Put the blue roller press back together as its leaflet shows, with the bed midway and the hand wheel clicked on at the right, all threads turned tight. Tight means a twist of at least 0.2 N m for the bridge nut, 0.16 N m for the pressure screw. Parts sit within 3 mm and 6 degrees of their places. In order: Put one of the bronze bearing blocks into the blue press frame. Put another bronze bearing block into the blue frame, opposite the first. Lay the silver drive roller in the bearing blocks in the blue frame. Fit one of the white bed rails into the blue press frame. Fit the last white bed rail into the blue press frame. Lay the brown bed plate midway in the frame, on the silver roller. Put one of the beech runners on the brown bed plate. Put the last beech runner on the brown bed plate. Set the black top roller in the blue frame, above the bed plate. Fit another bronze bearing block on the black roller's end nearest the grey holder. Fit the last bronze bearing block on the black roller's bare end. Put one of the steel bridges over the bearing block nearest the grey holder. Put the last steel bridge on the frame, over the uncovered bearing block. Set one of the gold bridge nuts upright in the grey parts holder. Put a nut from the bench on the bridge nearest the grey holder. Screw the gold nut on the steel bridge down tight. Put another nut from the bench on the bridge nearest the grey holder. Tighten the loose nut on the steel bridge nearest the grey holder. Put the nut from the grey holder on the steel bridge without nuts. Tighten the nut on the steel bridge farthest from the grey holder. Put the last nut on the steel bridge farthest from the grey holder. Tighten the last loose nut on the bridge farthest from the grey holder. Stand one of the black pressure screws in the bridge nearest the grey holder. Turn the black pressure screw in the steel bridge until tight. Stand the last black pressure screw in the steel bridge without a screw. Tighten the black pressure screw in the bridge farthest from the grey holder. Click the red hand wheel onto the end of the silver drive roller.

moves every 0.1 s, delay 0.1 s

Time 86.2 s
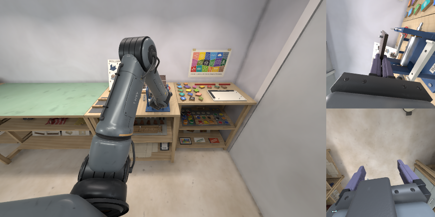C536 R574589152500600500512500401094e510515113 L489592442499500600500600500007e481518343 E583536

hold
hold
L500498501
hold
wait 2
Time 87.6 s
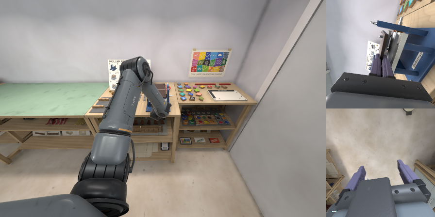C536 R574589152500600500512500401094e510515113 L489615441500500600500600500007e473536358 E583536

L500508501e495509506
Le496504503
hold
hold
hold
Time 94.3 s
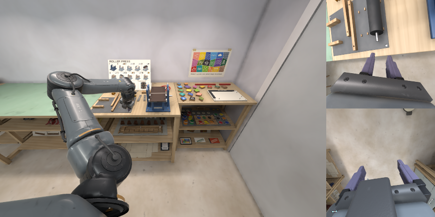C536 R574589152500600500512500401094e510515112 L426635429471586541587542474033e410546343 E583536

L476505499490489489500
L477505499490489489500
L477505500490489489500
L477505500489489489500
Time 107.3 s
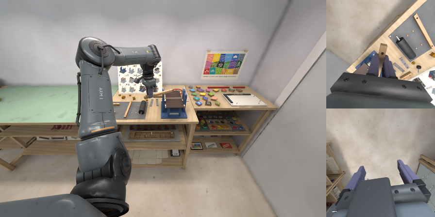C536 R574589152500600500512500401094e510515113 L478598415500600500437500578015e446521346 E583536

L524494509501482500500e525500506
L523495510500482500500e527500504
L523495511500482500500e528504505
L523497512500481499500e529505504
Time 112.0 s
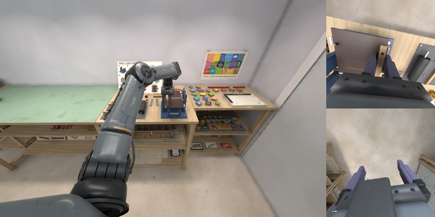C536 R574589152500600500512500401094e510515113 L508621429500600499400500499028e475542361 E583536

L500472501
L498475500
L489483498
L477492497e480486497
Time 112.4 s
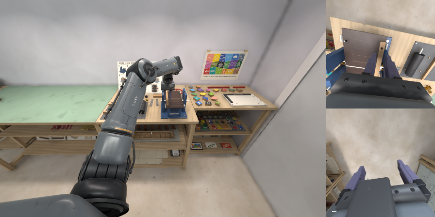C536 R574589152500600500512500401094e510515113 L507609429500600499400500499028e477537358 E583536

L464500495e464485497
L456504493e455489498
L452508493500500501500e454491494
L450510493500500501506e457493493
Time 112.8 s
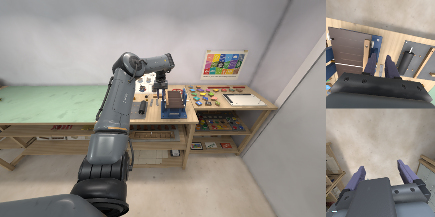C536 R574589152500600500512500401094e510516112 L493610427500600499400500499028e464533357 E583536

L450511493e458497492
L450511494e461499491
L450512494
L450513495
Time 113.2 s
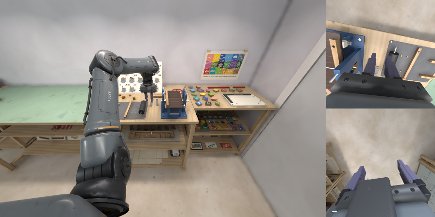C536 R574589152500600500512500401094e510516112 L471614425500600499400500499029e445531354 E583536

L451515497
L451515498
L452516499
L453518502501500500500
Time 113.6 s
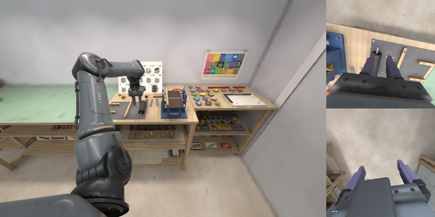C536 R574589152500600500512500401094e510516112 L449621423500600499400500499034e433533351 E583536

L454521505
L456524508
L466529511
L477531513
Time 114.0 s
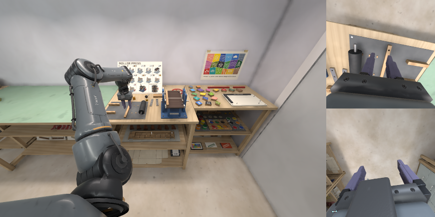C536 R574589152500600500512500401094e510515112 L429630425500600499400500499034e426539351 E583536

L488527509
L496520504
L500510501
L501503500
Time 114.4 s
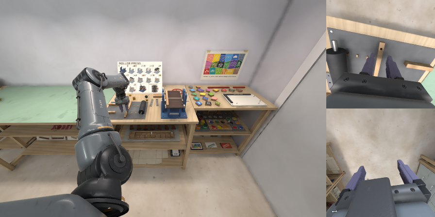C536 R574589152500600500512500401094e510515112 L422642429500600499400500499034e426547355 E583536

hold
hold
hold
L500506501
L501513502
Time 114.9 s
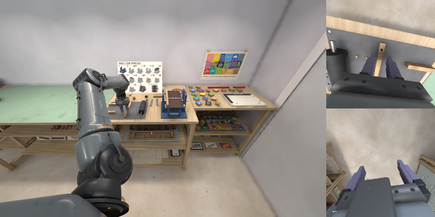C536 R574589152500600500512500401094e510515112 L422643429500600500400500499034e426547355 E583536

L501517501
L500517500
L500510500
hold
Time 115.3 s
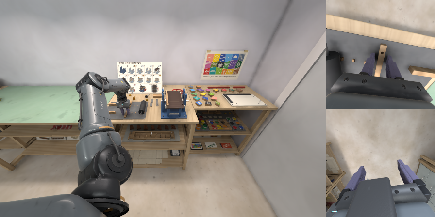C536 R574589152500600500512500401094e510515112 L422650429500600499400500499034e426551357 E583536

hold
L500500500500501500466
hold
hold
hold
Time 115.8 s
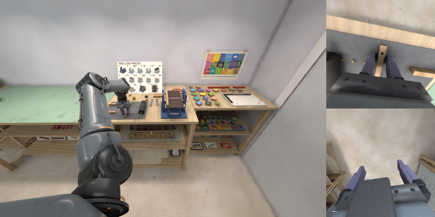C536 R574589152500600500512500401094e510515112 L423650429500600499400500500034e426552357 E583536

hold
hold
hold
hold
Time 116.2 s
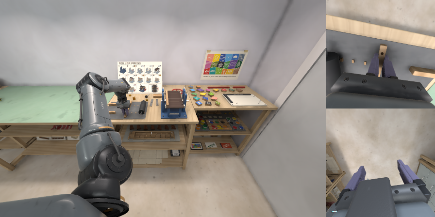C536 R574589152500600500512500401094e510515112 L423650429500600499400500500015e426552357 E583536

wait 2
L501490500e502492498
L503480500e503486496
L511473501e505483495
L522469500
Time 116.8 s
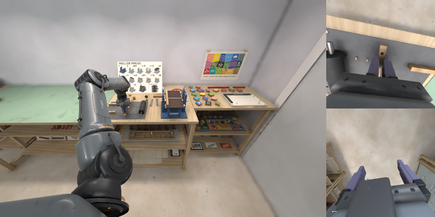C536 R574589152500600500512500401094e510515112 L424644429500600500400500500015e427549356 E583536

L531466500
L536464500
L539464500
L539464501
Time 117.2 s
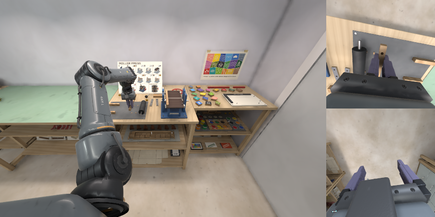C536 R574589152500600500512500401094e510515113 L438629429500600500400500500015e432540354 E583536

L540466501
L541467500
L543468500
L543469501
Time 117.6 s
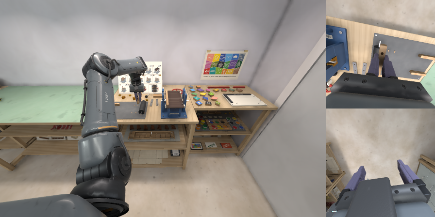C536 R574589152500600500512500401094e510515113 L456613429500600500400500500015e441533354 E583536

L544472501
L546473500e535488497
L547476500
L548479501
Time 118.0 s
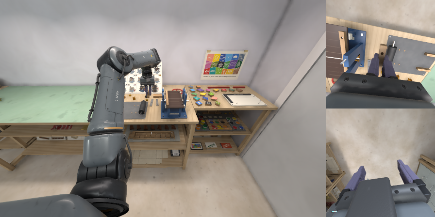C536 R574589152500600500512500401094e510516113 L476601429500600499400500500015e456529354 E583536

L550483501
L551487501
L552493500
L553498500
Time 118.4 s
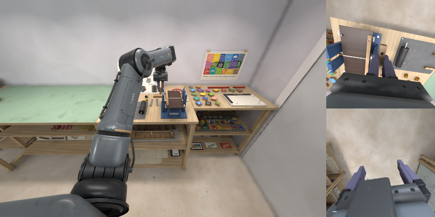C536 R574589152500600500512500401094e510515113 L501594429499600499400499500015e480530353 E583536

L552505501
L551511501
L548520501
L544527501
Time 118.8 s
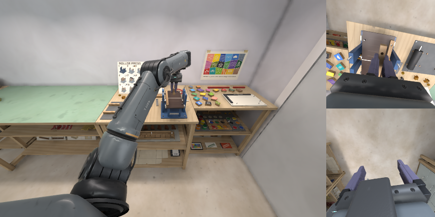C536 R574589152500600500512500401094e510515113 L521598429499600499400499500015e493536352 E583536

L536532501
L526534502
L514529502
L505521501
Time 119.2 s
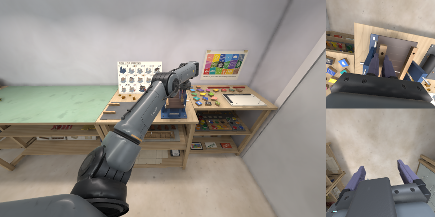C536 R574589152500600500512500401094e510515113 L536612429499600499400499500015e502548353 E583536

L501511501
hold
L500499501501500500500
hold
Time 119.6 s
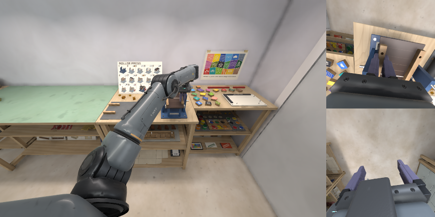C536 R574589152500600500512500401094e510515112 L536616430500600499400500499015e502550354 E583536

hold
hold
L499503500500499500500
L498506501
L499506501
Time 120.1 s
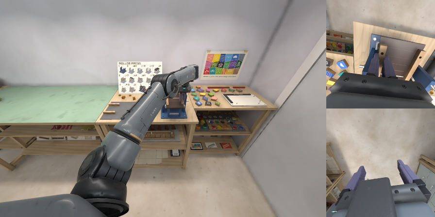C536 R574589152500600500512500401094e510516112 L536617430500600500400500499015e501550354 E583536

L500505500
L500504500
L500504501
hold
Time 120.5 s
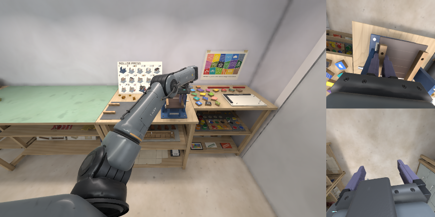C536 R574589152500600500512500401094e510515112 L536619430500600500400500499015e501550355 E583536

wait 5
L499500501
hold
hold
hold
L500502502
L500505503500499500513
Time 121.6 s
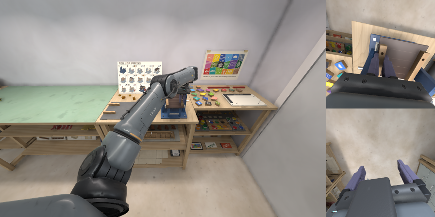C536 R574589152500600500512500401094e510515112 L536620430500600500400500499015e501551355 E583536

hold
hold
L499501500500500500500
hold
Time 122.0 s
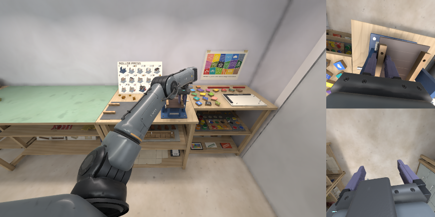C536 R574589152500600500512500401094e510515112 L536621431500600500400500498028e501552355 E583536

hold
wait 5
L501500499
hold
L500500500
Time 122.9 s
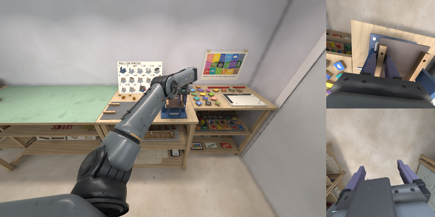C536 R574589152500600500512500401094e510516112 L536621430500600500400500498028e501552355 E583536

hold
L500498500
L500489500
L500480500
L500475500
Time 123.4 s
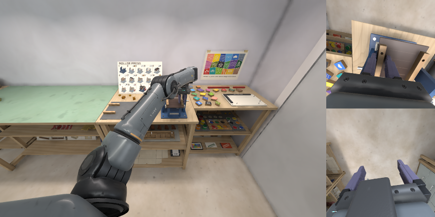C536 R574589152500600500512500401094e510515112 L536619430500600500400500498028e501551355 E583536

L498474500
L491481498
L480490496500500500540
L467498494500500500540e469473503
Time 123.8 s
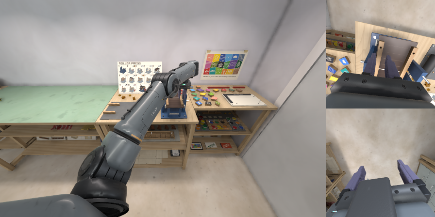C536 R574589152500600500512500401094e510516112 L534609430500600500400500498028e501547353 E583536

L458502492500500500540
L453504491500500501540
L451506491499500501531
L451508492
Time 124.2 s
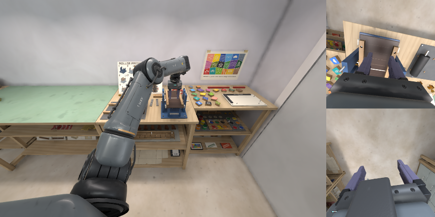C536 R574589152500600500512500401094e510516112 L517609427500600500400500498053e483536356 E583536

L450509493500501500500e448494503
L451510494e453491496
L451510496e459494495
L450511499500500501500e465499496
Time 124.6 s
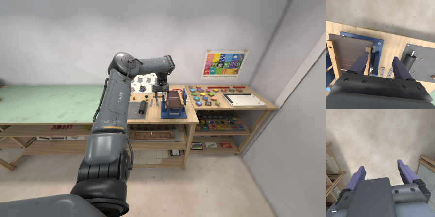C536 R574589152500600500512500401094e510515112 L495613424501600500400501499070e460533357 E583536

L451512502e470501496
L452513505
L453513509
L456516515
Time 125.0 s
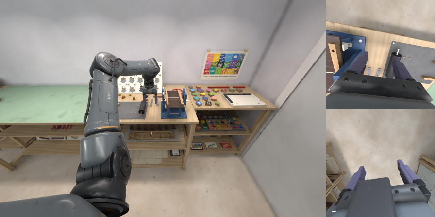C536 R574589152500600500512500401094e510515112 L474618425500600500400500500070e445533355 E583536

L461518520500501500500
L471520522
L482521522
L492521514
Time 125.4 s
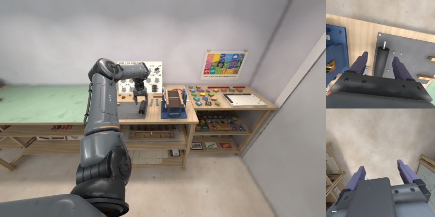C536 R574589152500600500512500401094e510515112 L457626433500600499400500500070e443540358 E583536

L498517505
L500510501
hold
hold
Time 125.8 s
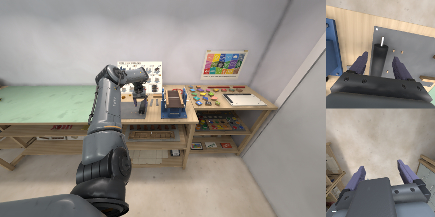C536 R574589152500600500512500401094e510515113 L455633436500600499400500500070e445546361 E583536

hold
hold
L500509511
L500518522500499500500
L501522521
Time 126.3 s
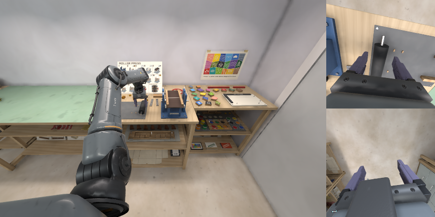C536 R574589152500600500512500401094e510515113 L455635438500600500400500500070e447548363 E583536

L500522517
L499522513
L500521510501500500500
L500513505
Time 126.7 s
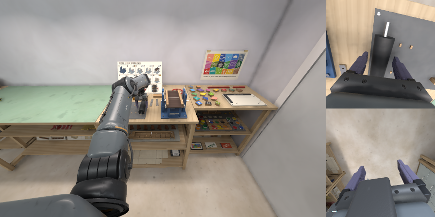C536 R574589152500600500512500401094e510515113 L455644446500600499400500500070e456561367 E583536

L500504502
hold
L500500500500500500460
L500500500500500500460
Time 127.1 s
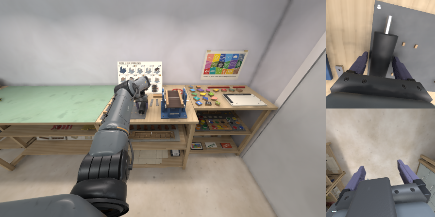C536 R574589152500600500512500401094e510515113 L455648448500600500400500500070e457564368 E583536

L500500500500500500460
hold
hold
L500500500500500500460
L500500500500500500490
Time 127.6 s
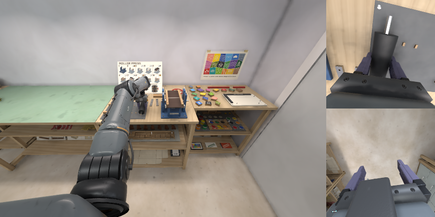C536 R574589152500600500512500401094e510515113 L455648447500600500400500499049e457564368 E583536

L500500500500500500490
L500500500500500500490
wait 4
L500489500
L501477498500501500500
L505463493501505500500
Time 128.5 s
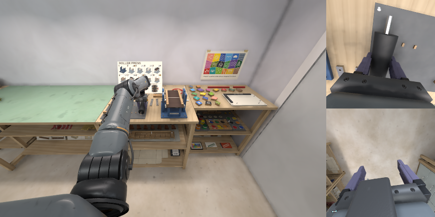C537 R574589152500600500512500401094e510515113 L455646447500600499400500500049e457563368 E583536

L510456485500509500500
L512461479500514500500
L513470475500517500500
L514475473500517500500e482463482
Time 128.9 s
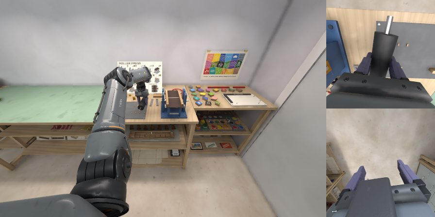C536 R574589152500600500512500401094e510515113 L460629438500600500402500520049e450544362 E583536

L515477473500518500500e486466481
L517479473500518500500e488472482
L518481472500518500500e490476483
L519481472500518500500e492477483
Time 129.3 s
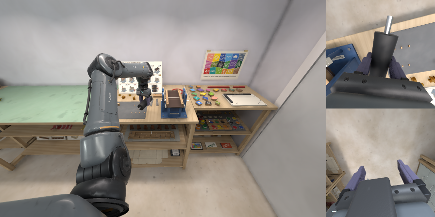C536 R574589152500600500512500401094e510515113 L466622427500600500410499543049e445534356 E583536

L520483472500518499500e494479484
L521484473500518499500e496481485
L522485473500518500500e498483486
L523485474500517500500e500484487
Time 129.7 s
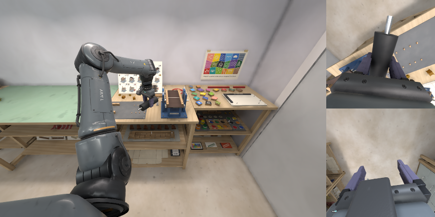C536 R574588152500600500512500401094e510515113 L475616414500600500425500566049e441525348 E583536

L524486474500517500500
L525487475500518500500e498494494
L527488477499518500500e495502500
L528488478499518499500e498503502
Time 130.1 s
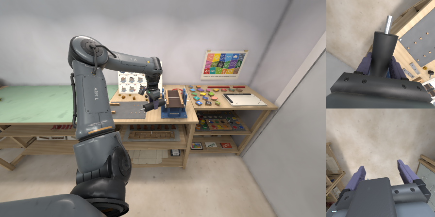C536 R574589152500600500512500401094e510515113 L485611403499600500445499584049e441520344 E583536

L529488479500518499500
L530488481500517500500
L531487484500517500500
L533487488500518500500e515499504
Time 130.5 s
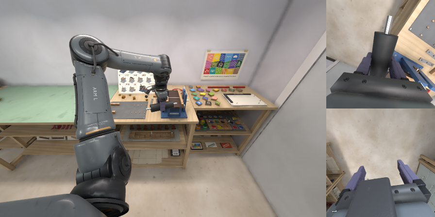C536 R574589152500600500512500401094e510515113 L498607394499600500470500595049e442519344 E583536

L534485492500517499500e518501506
L536483497500515499500
L537482500500512500500
L530485503500508500500
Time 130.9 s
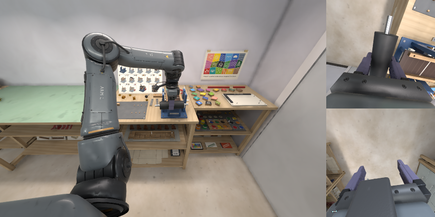C536 R574589152500600500512500401094e510515113 L515600390499600500496500600049e456517345 E583536

L520488504
L509492503
hold
hold
